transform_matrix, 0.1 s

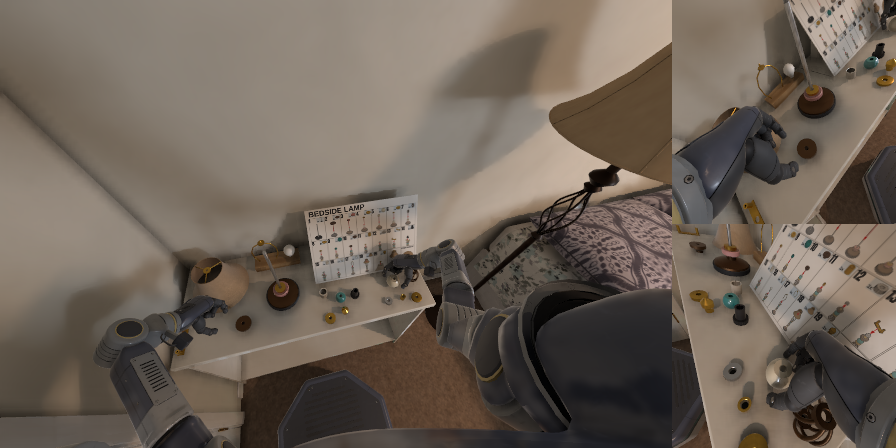R 432 -324 27, -24 29 -93, 77 64 0, 42, tips 15 7 125, 15 86 125, 6 44 75, -10 40 66, -22 39 60. L 383 271 142, -8 -19 -98, -91 42 0, 26, tips 15 -18 124, 15 -76 126, 6 -44 74, -10 -40 66, -21 -39 60. Base. Camera 108 -18 832, 62 -15 -77, -23 -97 0
right matrix: -0.596 0.766 -0.242 0.432 0.711 0.643 0.285 -0.324 0.374 -0.002 -0.927 0.027; gripper: 0.042; thumb: 0.015 0.007 0.125; index: 0.015 0.086 0.125; middle: 0.006 0.044 0.075; ring: -0.010 0.040 0.066; little: -0.022 0.039 0.060
left matrix: -0.414 -0.906 -0.083 0.383 -0.887 0.422 -0.187 0.271 0.205 -0.004 -0.979 0.142; gripper: 0.026; thumb: 0.015 -0.018 0.124; index: 0.015 -0.076 0.126; middle: 0.006 -0.044 0.074; ring: -0.010 -0.040 0.066; little: -0.021 -0.039 0.060
base: 0.000 0.000 0.000

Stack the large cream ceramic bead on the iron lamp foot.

right matrix: -0.596 0.766 -0.240 0.433 0.712 0.642 0.284 -0.324 0.372 -0.001 -0.928 0.026; thumb: 0.015 0.008 0.124
left matrix: -0.414 -0.906 -0.083 0.383 -0.887 0.422 -0.188 0.271 0.206 -0.004 -0.979 0.142; middle: 0.006 -0.044 0.073; ring: -0.010 -0.040 0.065
